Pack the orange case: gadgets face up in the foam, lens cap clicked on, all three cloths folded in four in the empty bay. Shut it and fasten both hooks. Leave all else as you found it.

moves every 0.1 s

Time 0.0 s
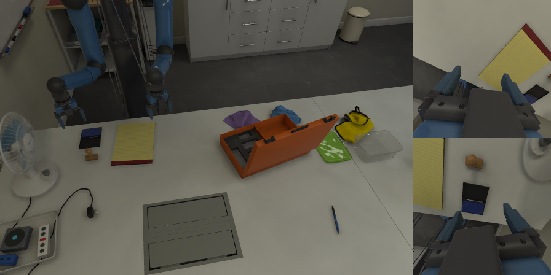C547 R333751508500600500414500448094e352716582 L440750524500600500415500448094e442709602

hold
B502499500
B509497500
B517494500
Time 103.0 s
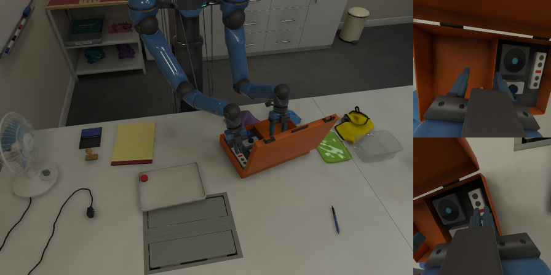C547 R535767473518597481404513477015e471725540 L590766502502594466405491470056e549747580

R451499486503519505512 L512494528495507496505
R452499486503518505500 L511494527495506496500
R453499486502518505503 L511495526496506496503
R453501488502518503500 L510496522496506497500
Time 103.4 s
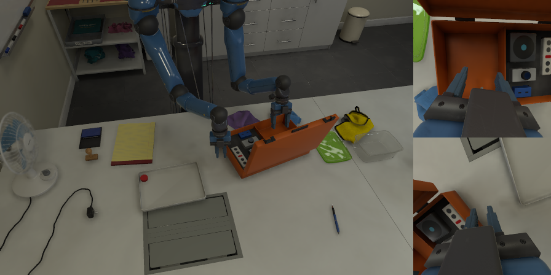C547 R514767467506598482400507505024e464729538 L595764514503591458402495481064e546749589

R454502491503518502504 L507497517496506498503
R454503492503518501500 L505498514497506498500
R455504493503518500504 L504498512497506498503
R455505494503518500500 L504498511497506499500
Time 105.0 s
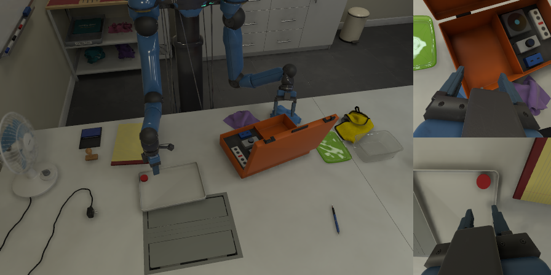C547 R435777454498600499462500592043e432735533 L602761532492582443401500513080e543750598

R461515494500515498500
R469512495501512498500 L500499500
R478509496500508499503
R489504498500504500500
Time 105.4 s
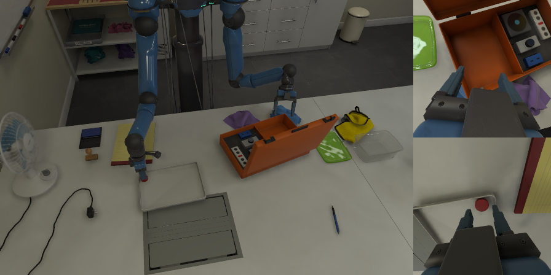C547 R422783452500600500477500597046e425734532 L602761532493582443401500513080e543750598

R497501500500501500500
hold
hold
hold
hold
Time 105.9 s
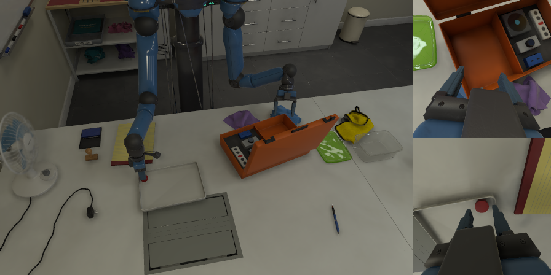C547 R422783452500600500477500597046e425734532 L602761532493582443401500513080e543750598

R501503500
R501507500
R501510500
R501512500
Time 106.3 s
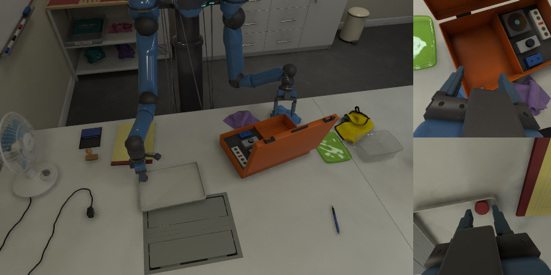C547 R423785452500600500477500597046e425734532 L602761532493582443401500513080e543750598

R500510500
R500508500
R500507500
R500507500
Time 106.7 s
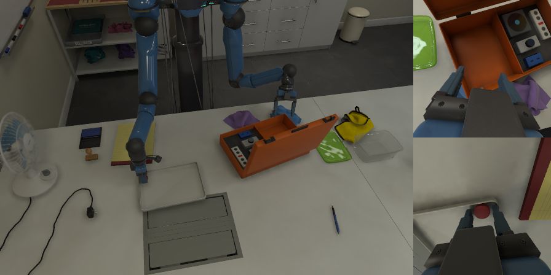C547 R423790452500600500477500597046e425734532 L602761532493582443401500513080e543750598

R500505500
R500503500
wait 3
R500500500500500500460
R500500500500500500460
R500500500500500500460
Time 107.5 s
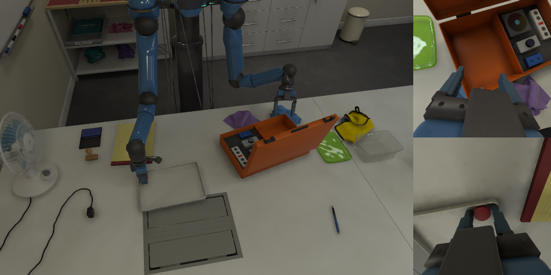C547 R423792452500600500477500597046e425734532 L602761532493582443401500513080e543750598

hold
hold
R500499500500500500463
hold
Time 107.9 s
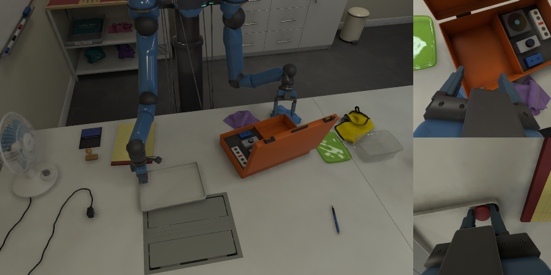C547 R423791452500600500477500597036e425734532 L602761532493582443401500513080e543750598

hold
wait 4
R500494501
R500486501
R500479500
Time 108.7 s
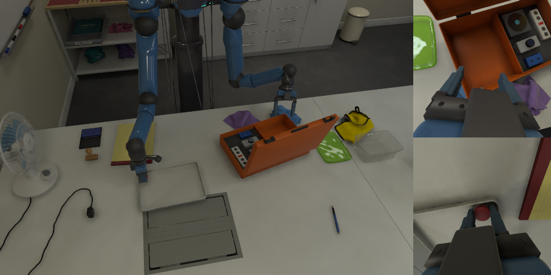C547 R423789452500600500477500597036e425734532 L602761532493582443401500513080e543750598

R501474500
R508475502500497500500
R518479504500493500500
R530486507500488500500
